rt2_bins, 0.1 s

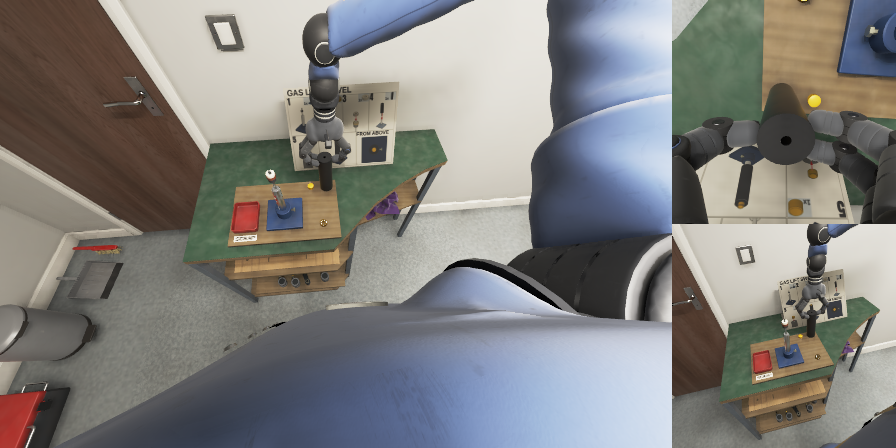R 684 -137 155, 1 3 -100, 16 99 3, 40, tips 0 -32 158, 15 31 160, -15 30 160. Base. Camera 121 -23 757, 46 -12 -88, -26 -96 0

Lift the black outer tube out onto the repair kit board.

0 128 128 127 128 128 128 213 128 128 128 128 128 128 128 128 128 128 128 128
